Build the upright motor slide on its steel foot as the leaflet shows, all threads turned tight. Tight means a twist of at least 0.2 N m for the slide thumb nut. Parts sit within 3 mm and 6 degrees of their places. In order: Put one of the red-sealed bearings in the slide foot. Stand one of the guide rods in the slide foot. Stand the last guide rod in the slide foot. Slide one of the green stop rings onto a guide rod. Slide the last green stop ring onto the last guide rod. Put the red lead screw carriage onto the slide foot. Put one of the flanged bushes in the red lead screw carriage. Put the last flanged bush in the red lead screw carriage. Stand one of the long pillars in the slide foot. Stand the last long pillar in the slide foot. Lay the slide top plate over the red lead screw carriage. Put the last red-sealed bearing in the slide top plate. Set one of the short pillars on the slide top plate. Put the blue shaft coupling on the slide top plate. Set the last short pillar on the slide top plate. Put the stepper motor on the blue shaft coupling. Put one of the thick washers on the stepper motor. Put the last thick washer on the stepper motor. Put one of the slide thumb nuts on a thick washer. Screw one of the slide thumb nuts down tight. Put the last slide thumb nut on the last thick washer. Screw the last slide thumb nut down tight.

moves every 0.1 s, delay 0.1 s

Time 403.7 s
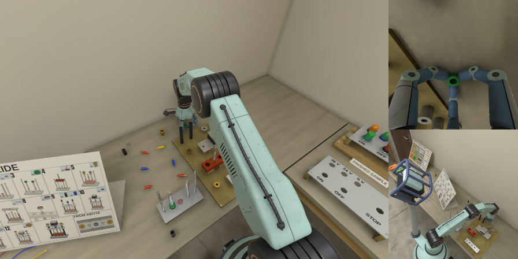C549 R486678410500600500532500595021t500481632i516510632m484509632e511573339

Rt500501499i497498498m503498498
Rt500504497i493496495m507496495
Rt500506497i492495495m508495495
R500500500
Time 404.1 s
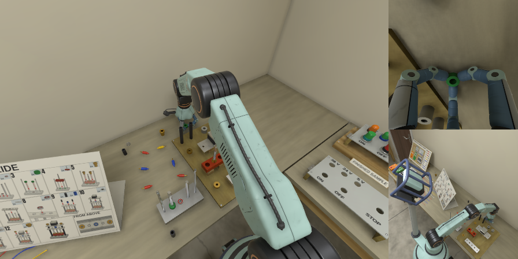C549 R486679410500600500532500595019t500482632i515509631m485508632e511573338

R500494501i493496496
R500486500
R500474500
R500463498500499500500
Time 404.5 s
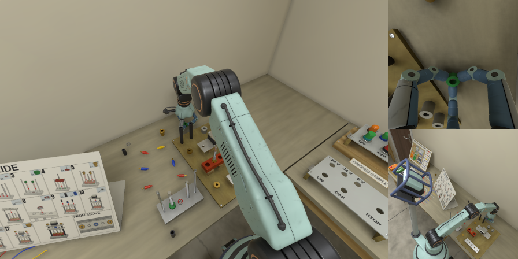C549 R486674410500600500532500595019t500482632i515508631m485508632e512571338

R501455491500496500500
R501453484499492500500
R501459476499487500500
R501466470500483500500
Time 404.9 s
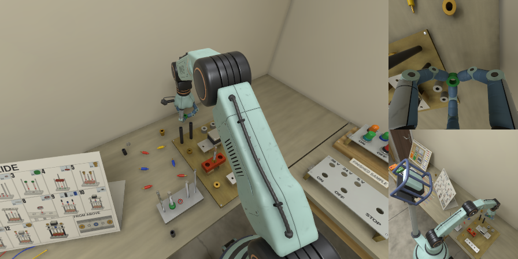C549 R487655405500600500523500597019t500482632i515508631m485508632e513558332

R501475466499482500500
R501482465499482500500
R502487466499481500500
R502489466499481500500
